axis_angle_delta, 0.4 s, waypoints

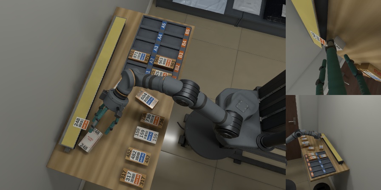R 748 191 17, 49 65 -58, -35 -47 -81, 84. Camera 516 374 1028, 3 -34 -94, -99 -10 0

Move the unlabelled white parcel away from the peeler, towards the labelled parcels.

position: 2.8 3.6 -3.3; rotation: -0.06 0.93 0.37 0.2
